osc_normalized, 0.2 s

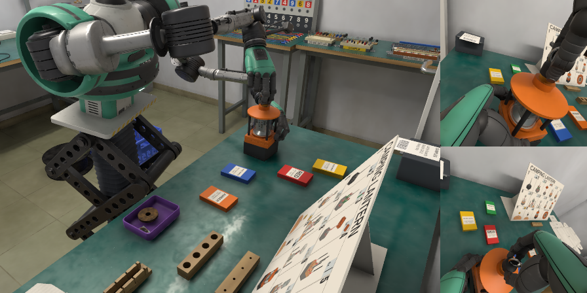R 442 85 181, -1 0 -100, 50 -87 -1, 19, tips 14 30 124, 24 64 125, 5 62 125, -10 43 56, -22 42 51. L 445 98 60, -17 -82 -55, -98 21 0, 70, tips 16 -5 125, 24 -91 126, 7 -91 125, -10 -43 56, -22 -42 51. Base. Camera 616 -802 561, -28 81 -52, 95 32 -1

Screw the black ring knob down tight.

[0.000, 0.002, 0.000, -0.002, 0.000, 0.012, 0.63, -0.050, -0.103, 0.026, 0.006, 0.056, 0.012, 0.000, 0.044, 0.012, 0.000, 0.000, 0.000, 0.000, 0.000, 0.000, 0.000, 0.000, 0.000, 0.000, 0.000, 0.000, -0.16, 0.000, 0.000, 0.000, 0.000, 0.000, 0.000, 0.000, 0.000, 0.000, 0.000, 0.000, 0.000, 0.000, 0.000, 0.000, 0.000, 0.000, 0.000]
